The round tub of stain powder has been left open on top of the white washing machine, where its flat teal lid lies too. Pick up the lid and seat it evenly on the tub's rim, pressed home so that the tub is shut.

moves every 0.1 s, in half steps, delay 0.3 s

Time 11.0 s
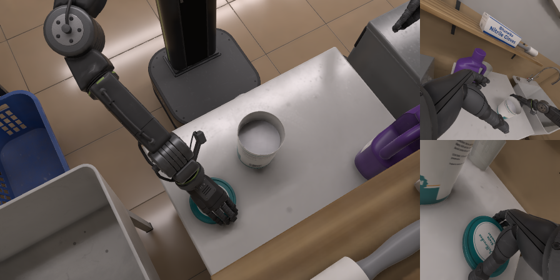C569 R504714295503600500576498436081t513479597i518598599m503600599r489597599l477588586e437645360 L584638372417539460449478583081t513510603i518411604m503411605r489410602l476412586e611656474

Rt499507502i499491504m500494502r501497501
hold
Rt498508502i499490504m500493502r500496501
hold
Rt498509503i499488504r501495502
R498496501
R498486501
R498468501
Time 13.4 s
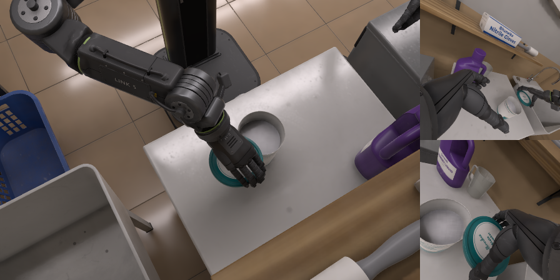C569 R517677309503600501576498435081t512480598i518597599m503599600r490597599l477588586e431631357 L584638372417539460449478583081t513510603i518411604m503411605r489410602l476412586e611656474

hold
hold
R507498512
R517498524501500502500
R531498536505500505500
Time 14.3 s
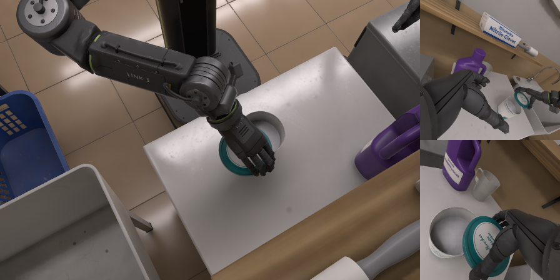C569 R523677316500600503576502435081t512480598i518597599m504599600r490597599l477588586e434632356 L584638372417539460449478583081t513510603i518411604m503411605r489410602l476412586e611656474

R530504538507500506500
R519510525
R509512512
R503514505
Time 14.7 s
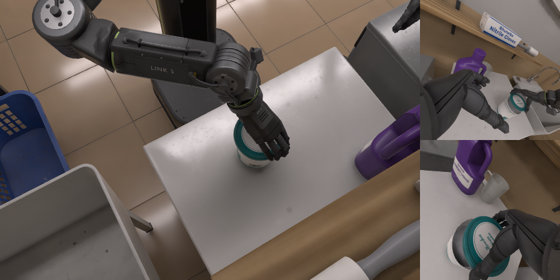C569 R530678324496600508576509436081t513481598i518598599m504599600r490596599l477588586e441631355 L584638372417539460449478583081t513510603i518411604m503411605r489410602l476412586e611656474

R500514502
R497512503
R497508503
R495504505
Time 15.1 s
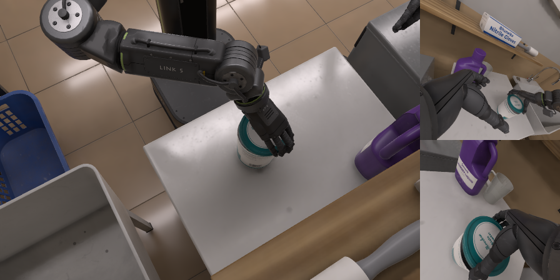C569 R532680325495599509576510436081t513481598i518598599m504599600r490597599l477588586e442632355 L584638372417539460449478583081t513510603i518411604m503411605r489410602l476412586e611656474

R495500505
R492500506
R492500506
R494500507497500497500t496506502
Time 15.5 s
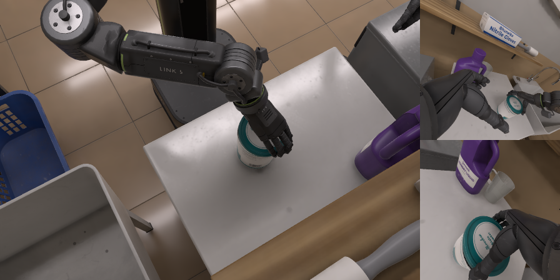C569 R531682326495599509576510436081t513481598i518598599m504599600r490597599l477588586e442633355 L584638372417539460449478583081t513510603i518411604m503411605r489410602l476412586e611656474

R495502505495500495500
R497502505496500493500
R495504505496500493500
R495504505496500493500
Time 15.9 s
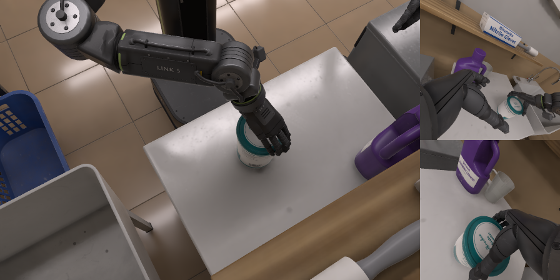C569 R531682326496600508576508436081t513481598i518598599m504599600r490597599l477588586e441633355 L584638372417539460449478583081t513510603i518411604m503411605r489410602l476412586e611656474

R495504503494500492500
R497506503493500494500
R497506503493500494500
R497504503497500495500
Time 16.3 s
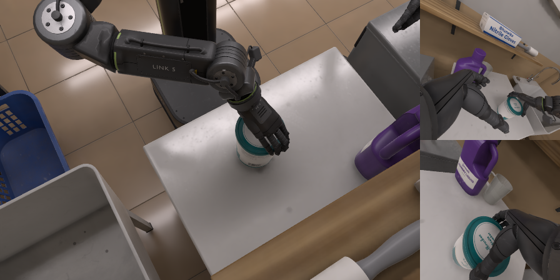C569 R530683327501600504576502435081t512480598i518597599m504599600r490596599l477588586e438635356 L584638372417539460449478583081t513510603i518411604m503411605r489410602l476412586e611656474

hold
Rt499507502i499489504m500496501
hold
hold
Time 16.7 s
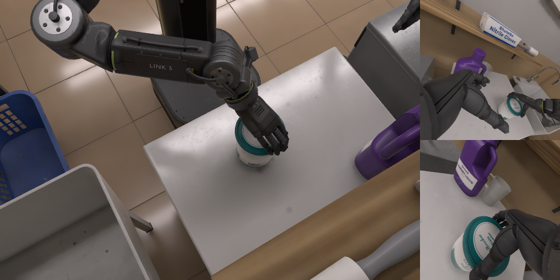C569 R530684327504600502576498436081t512480598i518597599m504599600r490596599l477588586e436635357 L584638372417539460449478583081t513510603i518411604m503411605r489410602l476412586e611656474

R500504502t498514505i499485506m501493502r501491503
R500510502t498519506i499482506m501492502
R498514501r501490503
R497518503r501491503
R498520501
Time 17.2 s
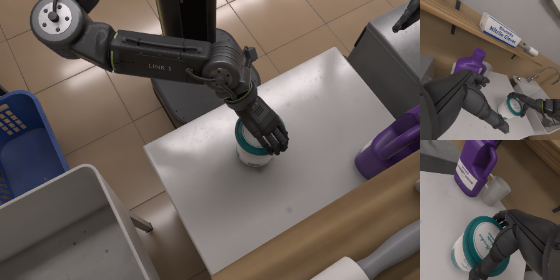C569 R530684327504600502576498436081t513481598i518598599m503599600r490596599l477588586e436636357 L584638372417539460449478583081t513510603i518411604m503411605r489410602l476412586e611656474

R498522501
R498522501
Rt501525507m500490503r500495502
hold
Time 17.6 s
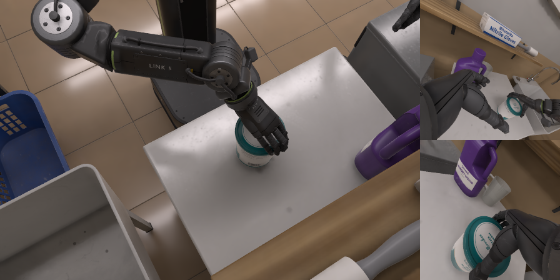C569 R530684327505600501576497436081t512479598i518597600m503598600r489596599l477588586e436636357 L584638372417539460449478583081t513510603i518411604m503411605r489410602l476412586e611656474

hold
R498514501t501514505i500491503m500495501r501497501
R498508501t499500500i500499500m501500500r501500500l500501500
R500502502t500499499i500501499m500501499r500501500
R500496502t497498499i500501500m500501499r500501499l500502499
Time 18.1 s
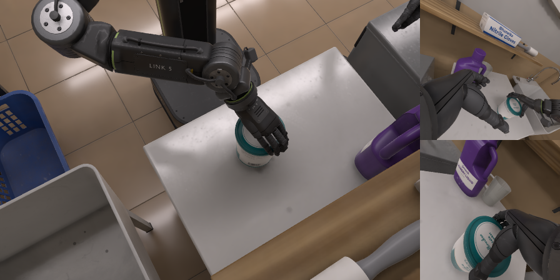C569 R530685327505600501577497436081t513480598i518597600m503598600r489596599l477588586e437636357 L584638372417539460449478583081t513510603i518411604m503411605r489410602l476412586e611656473

R500492502t500497498i500501499m500502498r500501499l500503498
R500486502t498497498i500502499m500503498r500502498l500503498
R497472503500500498500t499493494i500508494m500508494r500507494l500507494
R492458506503500497500t500492491i500510491m501509493r500511491l498513487
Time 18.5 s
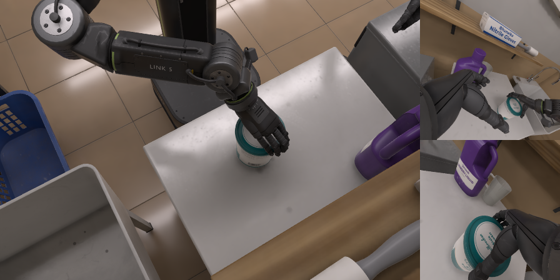C569 R530684327504600502576498436081t512477597i518600598m503600599r489598598l477590584e437636357 L584638371417539460449478583081t513510603i518411604m503411605r489410602l476412586e611656473

R483446512511500490500t501494494i500508493
R473442518520500484500r500507495e462476505
R465446525527500480500e448474511
R461452528530500476500
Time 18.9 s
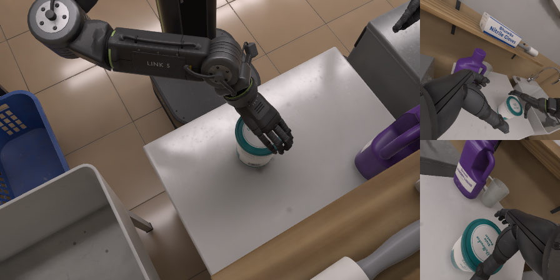C569 R529678327506600504576498435081t512469589i518609591m503609592r489608590l476600576e434634357 L584638372417539460449478583081t513510603i518411604m503411605r489410602l476412586e611656474

R456458529533498475500l499503497
R456462531535498473500
R453466532535498473500l499503496
R453470536535500473500
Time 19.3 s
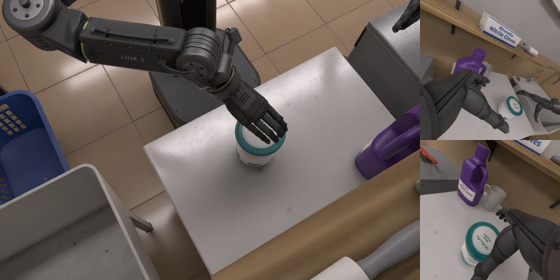C569 R523669333520596521576499435081t512468589i518610590m504610591r489611588l475603573e424630360 L584638372417539460449478583081t513510603i518411604m503411605r489410602l476412586e611656474

R453474534530500476500
R455476533527500480500
R460480532522500485500
R465484529517500488500
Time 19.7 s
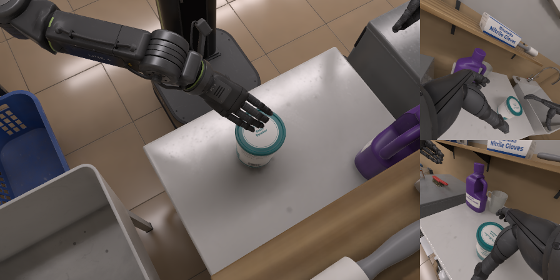C569 R516663339534585539576499435081t512468589i518610590m504610591r489611588l474605569e413628366 L584638372417539460449478583081t513510603i518411604m503411605r489410602l476412586e611656474

R477488519510500492500
hold
hold
hold
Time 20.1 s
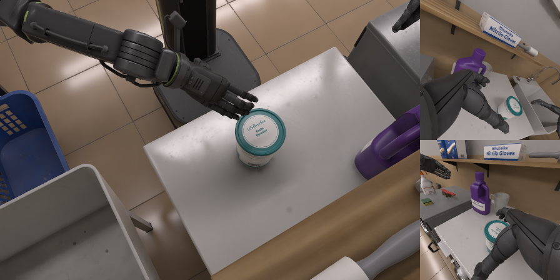C569 R510660344541578548576500435081t512468589i518610590m504610591r489611588l474605569e407627370 L584638372417539460449478583081t513510603i518411604m503411605r489410602l476412586e611656474

hold
hold
R499500504
hold
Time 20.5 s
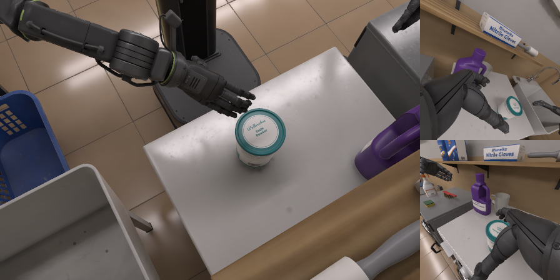C569 R509660344542577549576500435081t512468589i518610590m504610591r489611588l474605569e405626371 L584638371417539460449478583081t513510603i518411604m503411605r489410602l476412586e611656473

R499500504
hold
hold
hold
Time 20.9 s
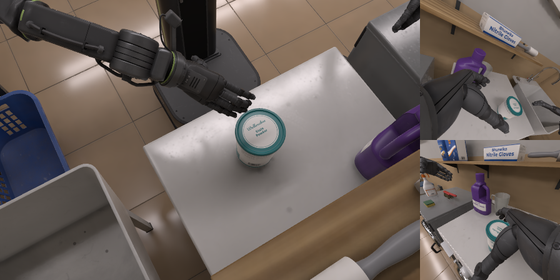C569 R509660344542577549576500435081t512468589i518610590m504610591r489611588l474605569e405626371 L584638372417539460449478583081t513510603i518411604m503411605r489410602l476412586e611656474

hold
hold
hold
hold
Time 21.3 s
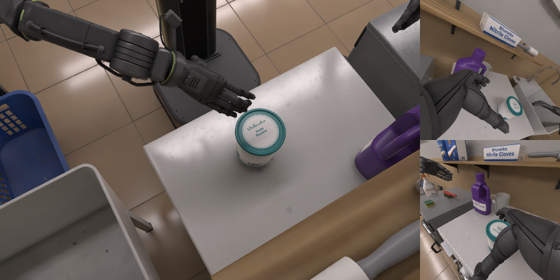C569 R509660344542577549576500435081t512468589i518610590m504610591r489611588l474605569e405626371 L584638372417539460449478583081t513510603i518411604m503411605r489410602l476412586e611656474

done
